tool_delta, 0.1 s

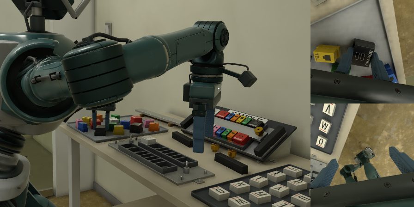R 108 223 767, 0 100 0, -29 0 -96, 110. L -207 400 1492, -1 100 0, -100 -1 1, 36. Base. Camera 435, 1 19 98, 100 -3 0

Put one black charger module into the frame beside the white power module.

L500500486500500500490 B500500500
